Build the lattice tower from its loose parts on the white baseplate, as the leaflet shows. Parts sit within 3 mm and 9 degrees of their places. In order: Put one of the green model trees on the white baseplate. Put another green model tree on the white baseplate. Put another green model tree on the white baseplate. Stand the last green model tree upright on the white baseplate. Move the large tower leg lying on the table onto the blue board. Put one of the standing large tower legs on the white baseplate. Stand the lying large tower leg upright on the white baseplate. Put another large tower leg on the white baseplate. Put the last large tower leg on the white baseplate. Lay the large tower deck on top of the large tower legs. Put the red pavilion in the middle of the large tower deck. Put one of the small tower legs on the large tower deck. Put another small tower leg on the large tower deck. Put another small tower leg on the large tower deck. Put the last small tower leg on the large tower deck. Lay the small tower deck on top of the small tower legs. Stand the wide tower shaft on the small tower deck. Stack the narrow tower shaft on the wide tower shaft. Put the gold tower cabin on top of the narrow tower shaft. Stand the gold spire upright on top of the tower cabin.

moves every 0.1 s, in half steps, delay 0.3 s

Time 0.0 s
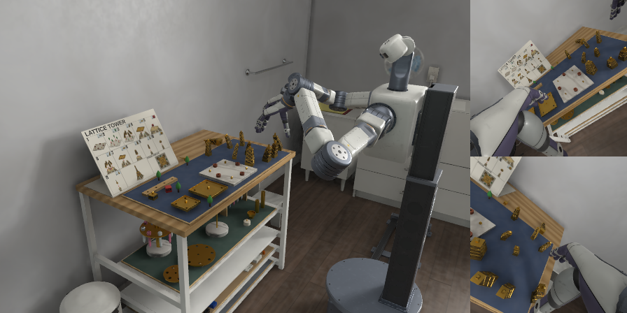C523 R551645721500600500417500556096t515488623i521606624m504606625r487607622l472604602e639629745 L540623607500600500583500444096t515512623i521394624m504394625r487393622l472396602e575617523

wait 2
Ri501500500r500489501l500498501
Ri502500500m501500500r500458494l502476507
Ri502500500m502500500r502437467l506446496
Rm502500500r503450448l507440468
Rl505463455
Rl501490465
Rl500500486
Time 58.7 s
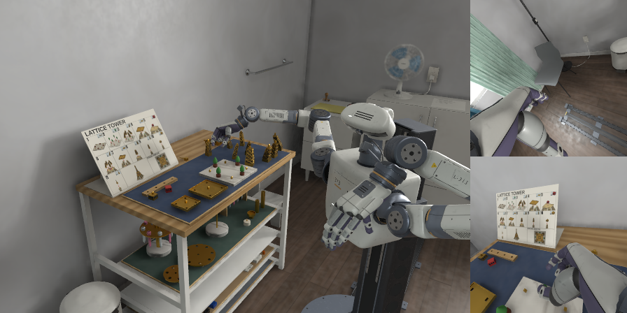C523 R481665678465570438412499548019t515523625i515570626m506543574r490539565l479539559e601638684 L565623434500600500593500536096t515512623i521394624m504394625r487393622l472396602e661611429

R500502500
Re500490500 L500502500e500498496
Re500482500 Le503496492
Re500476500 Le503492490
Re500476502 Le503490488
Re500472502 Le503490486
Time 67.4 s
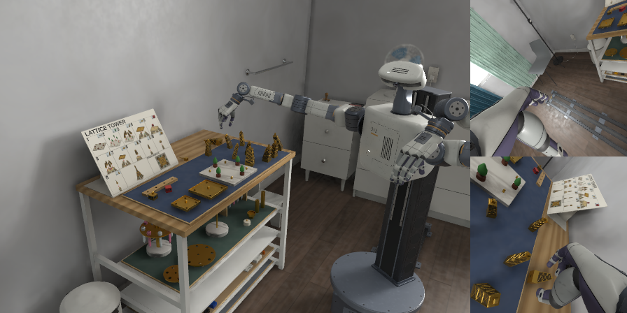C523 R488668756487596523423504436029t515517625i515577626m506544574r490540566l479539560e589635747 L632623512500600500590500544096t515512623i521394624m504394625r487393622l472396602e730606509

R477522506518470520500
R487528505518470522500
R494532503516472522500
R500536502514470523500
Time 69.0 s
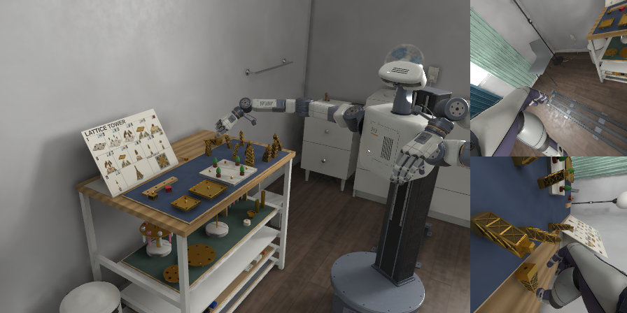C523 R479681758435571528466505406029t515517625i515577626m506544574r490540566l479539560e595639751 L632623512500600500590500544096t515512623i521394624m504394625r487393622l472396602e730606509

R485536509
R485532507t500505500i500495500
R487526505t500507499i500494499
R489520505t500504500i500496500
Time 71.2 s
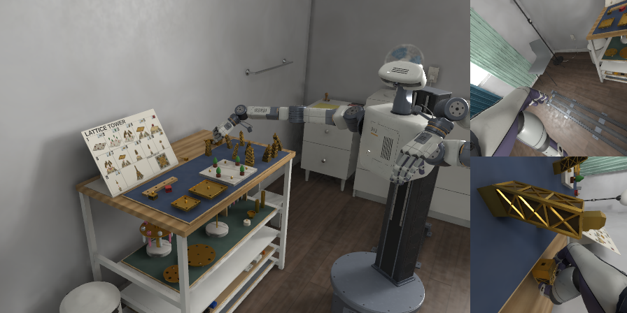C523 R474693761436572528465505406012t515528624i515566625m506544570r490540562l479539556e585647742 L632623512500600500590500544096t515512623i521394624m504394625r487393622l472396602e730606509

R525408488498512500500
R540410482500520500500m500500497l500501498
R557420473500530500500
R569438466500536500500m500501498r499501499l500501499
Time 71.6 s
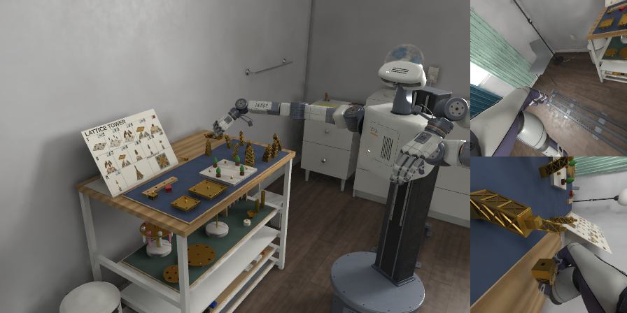C523 R475682761436572528464505407012t515528624i516566625m507544567r490540559l479540553e588641746 L632623512500600500590500544096t515512623i521394624m504394625r487393622l472396602e730606509

R582458460500538502500
R587476454498538502500
R591490452498538500500r500501499
R591498452498538500500
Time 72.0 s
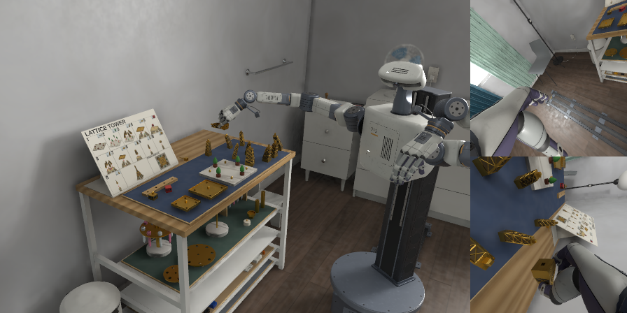C523 R485667757443572540448506415012t515528624i516566625m507544564r490541557l478541552e604632757 L632623513500600500590500544096t515512623i521394624m504394625r487393622l472396602e730606509

R590502456500538500500
R588506456500540500500
R588514458500540500500
R584528460498540500500
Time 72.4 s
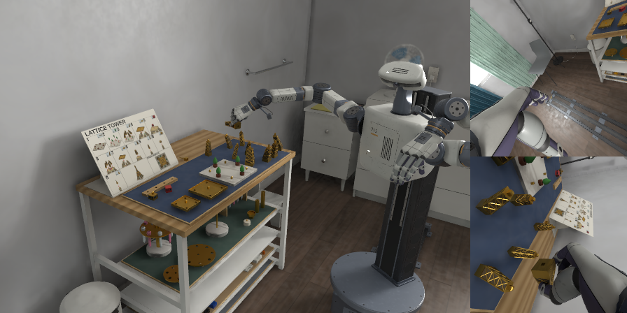C523 R503663749454571553428505431013t515528624i516566625m507545563r490542556l478541551e620622762 L632623512500600500590500544096t515512623i521394624m504394625r487393622l472396602e730606509

R576544465498540500500
R561562470500540498500
R542578478500538498500
R523580486500534498500
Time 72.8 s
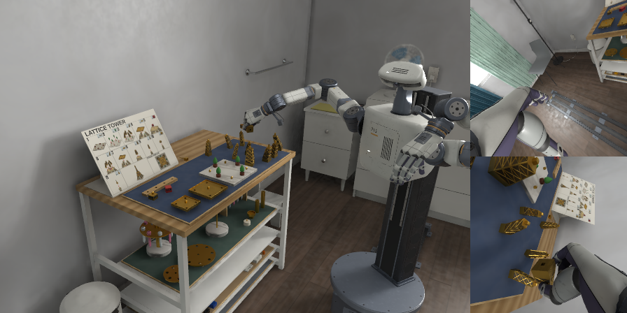C523 R521666741469571563413505451013t515528624i516566625m507545563r490542556l478541551e627617763 L632623512500600500590500544096t515512623i521394624m504394625r487393622l472396602e730606509

R511570493500528498500
R504548496500518500500
R502524498500510500500
hold
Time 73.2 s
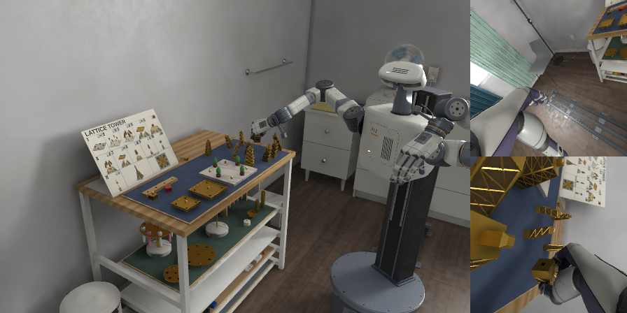C523 R530678737484571568404505472013t515528624i516566625m507545563r490542556l478541551e621620763 L632623512500600500590500544096t515512623i521394624m504394625r487393622l472396602e730606509

hold
hold
R500506500
R500514500
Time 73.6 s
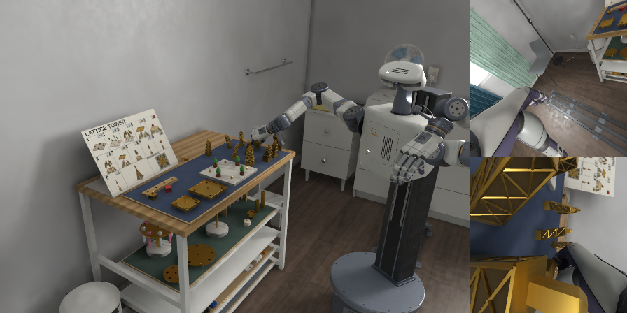C523 R531686736492571570402505483013t515528624i516566625m507545563r490542556l478541551e617623762 L632623512500600500590500544096t515512623i521394624m504394625r487393622l472396602e730606509

R502520500502500502500
R502520500t503521493r500501500
R502516498
R500514498
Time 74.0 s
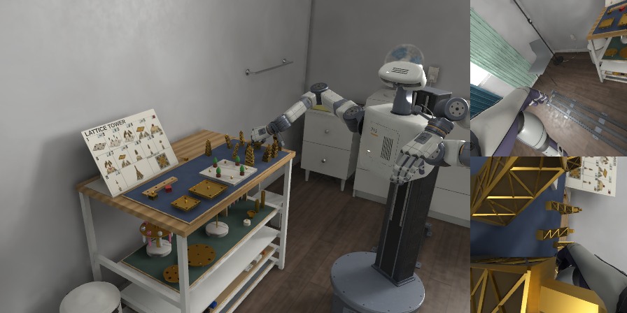C523 R531688736492571570402505483013t515528624i516566625m507545563r490542556l478541551e616623761 L632623512500600500590500544096t515512623i521394624m504394625r487393622l472396602e730606509

hold
R500504500500502500500
hold
hold
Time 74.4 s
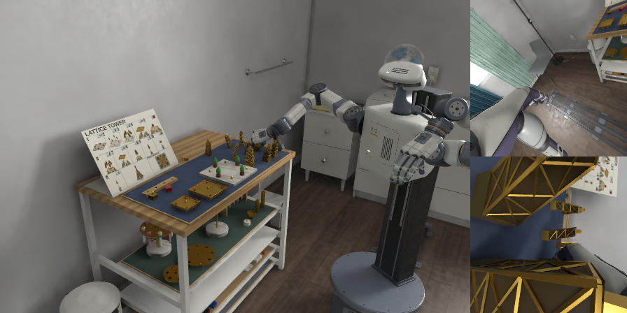C523 R532691736491571570401504483013t516528624i516566625m507545563r490543556l478541551e615624761 L632623512500600500590500544096t515512623i521394624m504394625r487393622l472396602e730606509

Rt502516495i502483495
Rt500506499i500494499
Rt500499500i500501500
Rt500497500i500503500
Rt500495500i500505500
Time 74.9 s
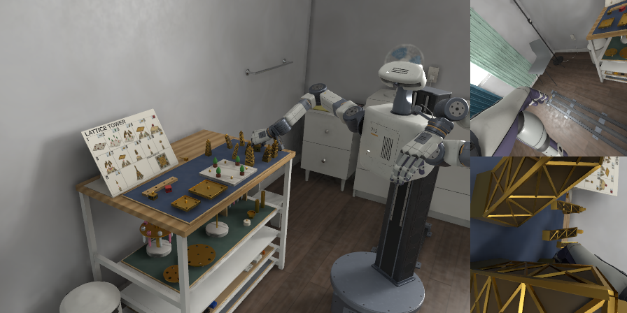C523 R532691736492571570401504484013t516527624i516566625m507545563r490543556l478541551e615624761 L632623512500600500590500544096t515512623i521394624m504394625r487393622l472396602e730606509

Rt500490500i500510500m500499505r500499502l500499501
Ri500507500m500500506r500498506l501498505
Rt500495500m500500506r500499505l500499504
Ri499501500m500500506r500499503l500499503
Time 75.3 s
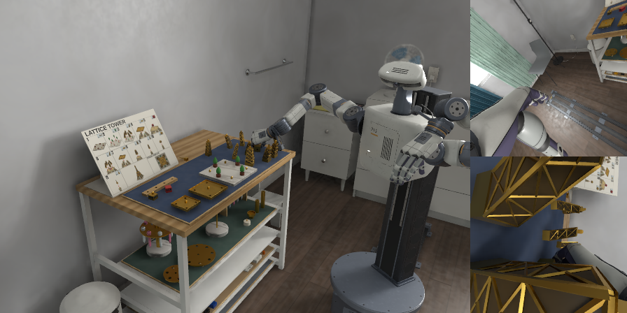C523 R532691736492571570401504484020t516523624i516571625m507545563r490543556l478541551e615624761 L632623512500600500590500544096t515512623i521394624m504394625r487393622l472396602e730606509

Rt499500500m500499505r500500502l500500502
Rr500500502
Rr500500502l501500502
Rr500500502
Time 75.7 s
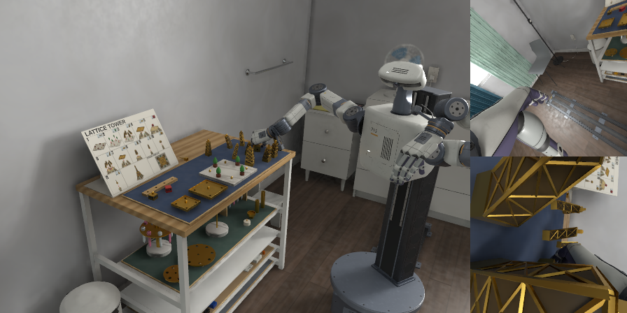C523 R532691736492571570401504484029t516516624i515577625m507544572r490541562l478539556e615624761 L632623512500600500590500544096t515512623i521394624m504394625r487393622l472396602e730606509

Rr500500502l500500502
R500498500l500500502
R500482496r500499501
R501464492r500499501
R501442490
R501426488e517500508
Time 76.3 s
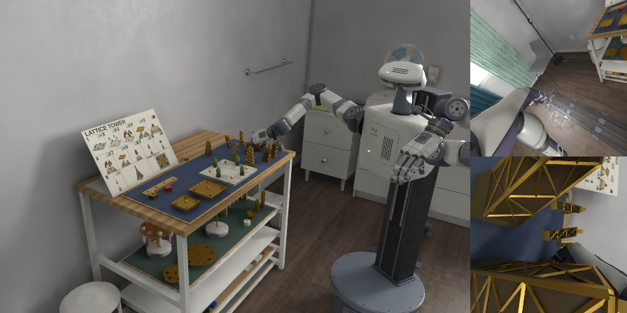C523 R532691736492571570401504484029t515516624i515577625m507543574r490541565l478539559e615624761 L632623512500600500590500544096t515512623i521394624m504394625r487393622l472396602e730606509

R501416490
R501414492
R500428496500500500500
R500444498
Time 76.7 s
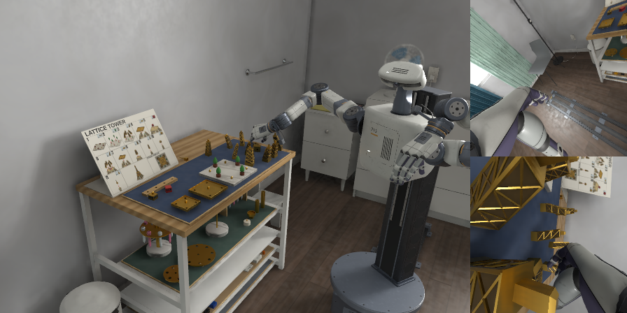C523 R532681735492571570401504484029t515516624i515577625m507543574r490540566l478539560e617623762 L632623512500600500590500544096t515512623i521394624m504394625r487393622l472396602e730606509

R500468500
hold
hold
hold
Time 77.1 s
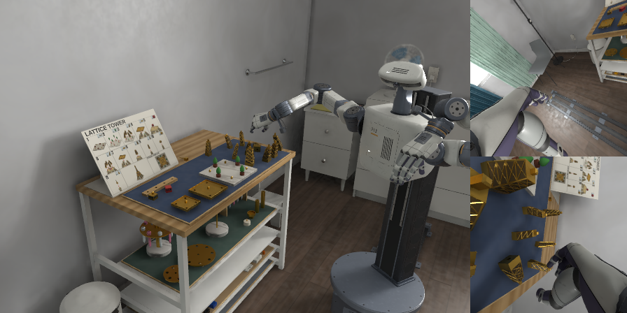C523 R532667733491571570401504484029t515516624i515577625m507543574r490540566l478539560e619623762 L632623512500600500590500544096t515512623i521394624m504394625r487393622l472396602e730606509

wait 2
R500502500
Re500492500 L500502500e500500496
Re498482500 Le499500492
Re498472500 Le499500490
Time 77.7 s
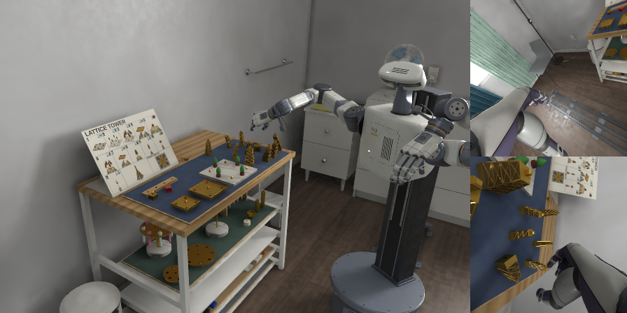C523 R532665734491571570401504484029t515516624i515577625m507543574r490540566l478539560e619623762 L632623512500600500590500544096t515512623i521394624m504394625r487393622l472396602e730606509

Re496468500 Le497502488
R500502500e496464500 Le497502488
Re494460497 Le495506485
Re494462497 Le493508485
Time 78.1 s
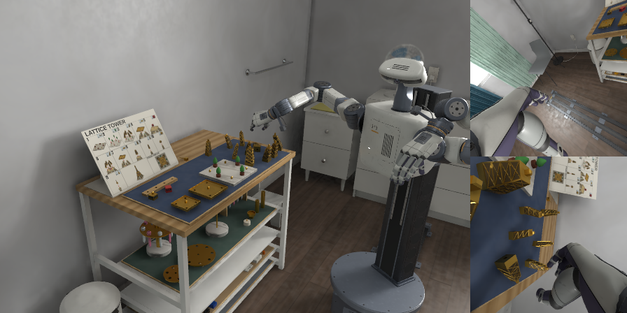C523 R532665734491571570401504484029t515516624i515577625m507543574r490540566l478539560e618621762 L632623512500600500590500544096t515512623i521394624m504394625r487393622l472396602e730606508

Re492462497 Le491514485
Re492464497 Le487518485
Re492466497 Le483524484
Re492468497 Le479532486
